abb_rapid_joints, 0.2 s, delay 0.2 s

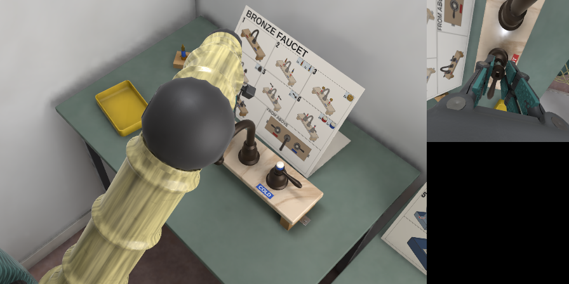R joints 155 23 5 105 -29 -53 133, 707 -355 173, 0 0 -100, -87 50 0, 23. Torso joints 497. Camera -13 -563 1129, 54 18 -82, 29 -96 -1
MoveAbsJ [154.7,23.3,4.7,104.9,-29.5,-53.2,132.6], vmax, fine, tool0;
g_MoveTo 23.1;
Set_torso [496.5];

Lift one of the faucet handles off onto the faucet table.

MoveAbsJ [158.6,22.6,4.6,109.7,-29.3,-52.6,134.5], vmax, fine, tool0;
g_MoveTo 0.0;
